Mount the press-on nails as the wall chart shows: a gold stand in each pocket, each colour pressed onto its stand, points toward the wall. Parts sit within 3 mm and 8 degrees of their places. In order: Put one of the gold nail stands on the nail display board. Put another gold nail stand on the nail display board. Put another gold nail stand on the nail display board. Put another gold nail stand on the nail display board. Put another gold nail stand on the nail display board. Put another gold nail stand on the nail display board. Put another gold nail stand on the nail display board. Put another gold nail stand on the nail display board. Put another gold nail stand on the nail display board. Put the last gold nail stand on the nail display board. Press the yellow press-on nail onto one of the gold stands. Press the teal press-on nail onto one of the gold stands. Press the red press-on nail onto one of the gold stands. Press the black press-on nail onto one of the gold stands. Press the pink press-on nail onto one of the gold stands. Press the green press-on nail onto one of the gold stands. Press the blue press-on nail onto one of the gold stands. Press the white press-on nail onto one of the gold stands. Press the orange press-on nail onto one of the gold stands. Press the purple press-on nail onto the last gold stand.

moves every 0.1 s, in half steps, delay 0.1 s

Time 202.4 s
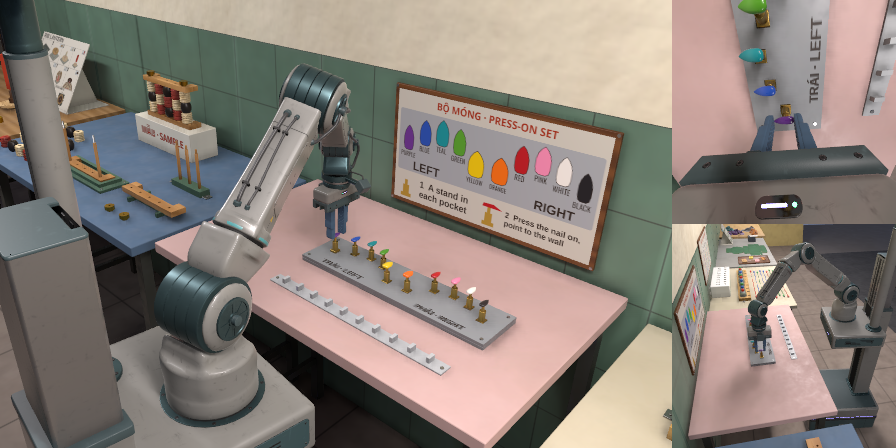C526 R501670586500600500432500427028e491567511

hold
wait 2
R500504500
R500510500
hold
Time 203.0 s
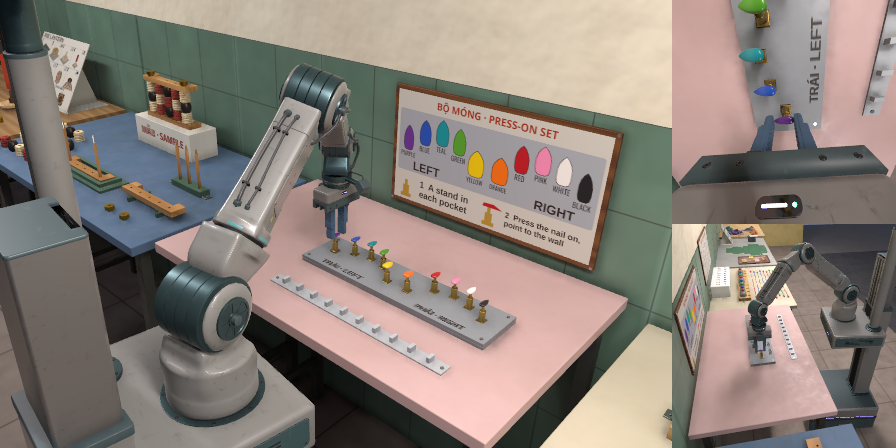C526 R501671586500600500432500427028e491567511

hold
hold
R502502498500500500510
hold
hold
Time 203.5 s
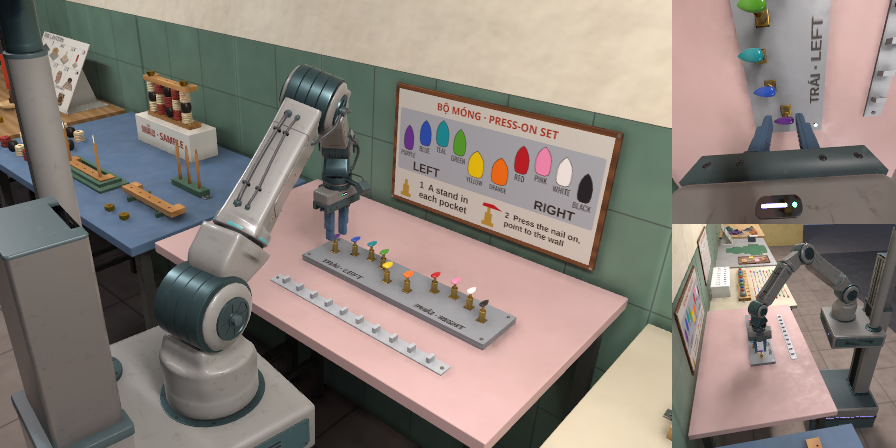C526 R501671586500600500432500427032e491567511

hold
R500496500
R500474500
R498448498
R487420489
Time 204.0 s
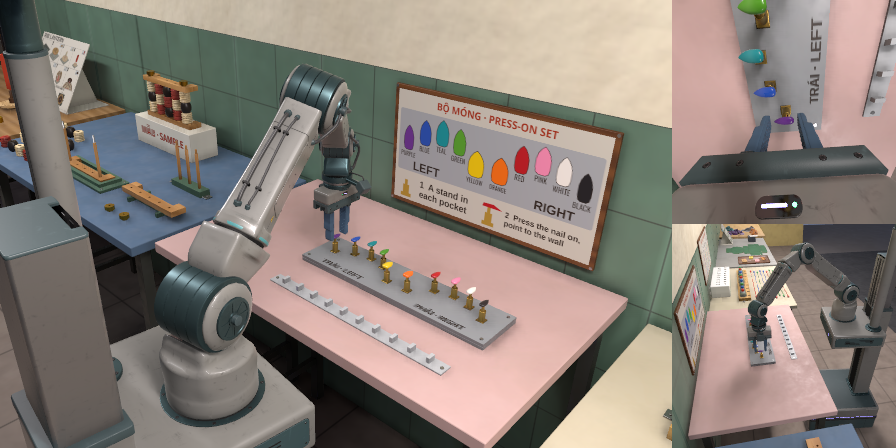C526 R501669586500600500432500427038e491566511

R474408476
R458412456
R443428441
R434440432
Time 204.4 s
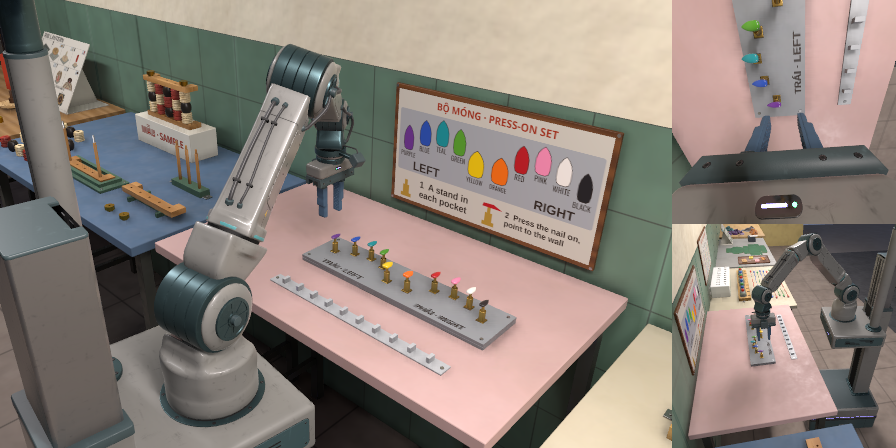C526 R496652581500600501432500427038e485556502

R434450432
R447460443
R462472458
R480488478
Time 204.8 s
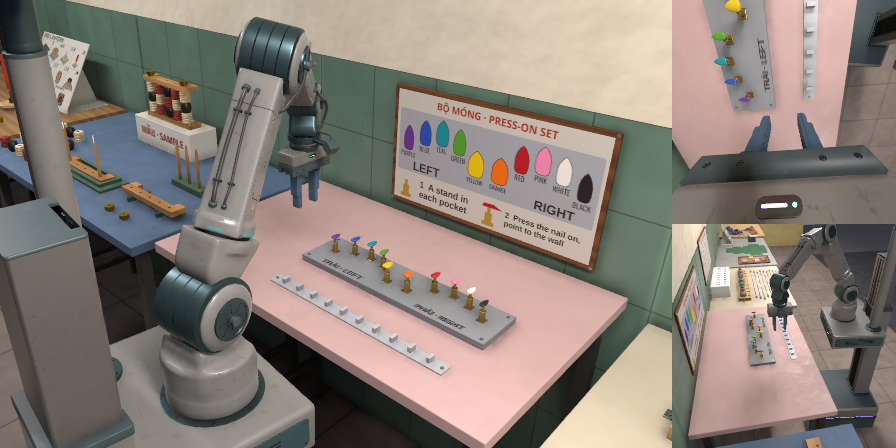C526 R483640567500600501432501427038e476544488

hold
R500500500
hold
hold
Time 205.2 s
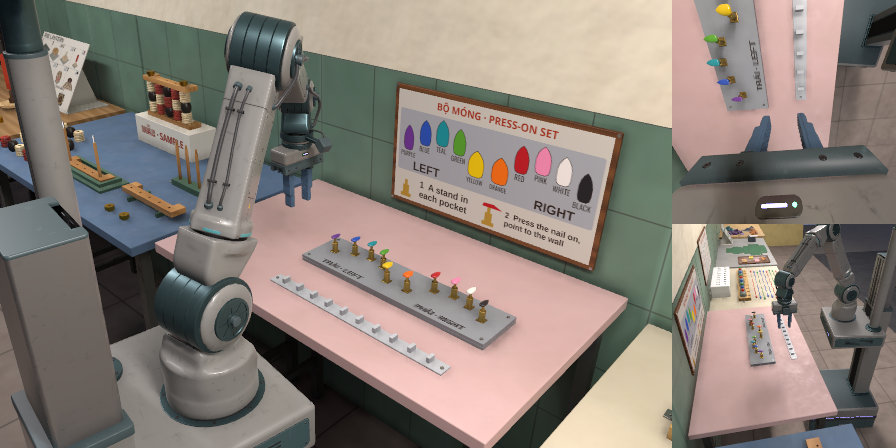C526 R480639564500600500432500427038e474542485

hold
hold
hold
hold
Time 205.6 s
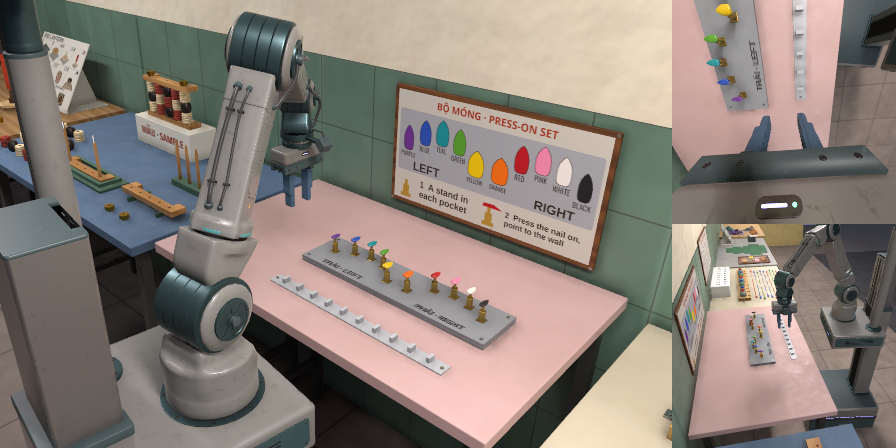C526 R480639564500600500432500427038e474542485

hold
hold
hold
hold
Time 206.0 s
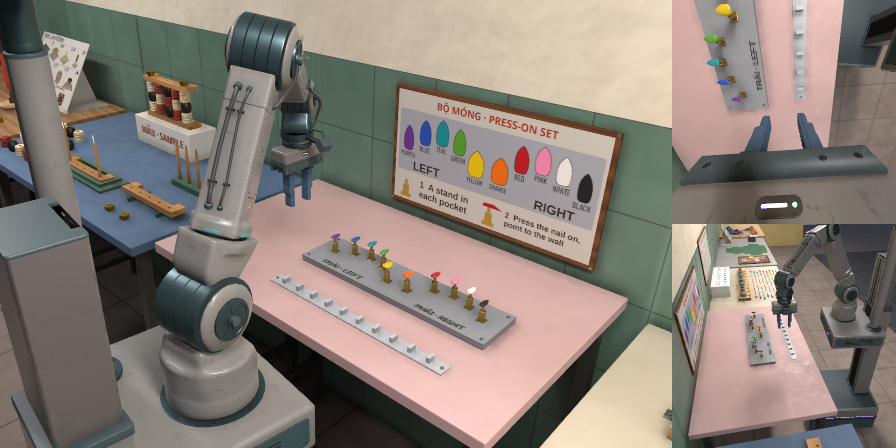C526 R480639564500600500432500427038e474542485

done
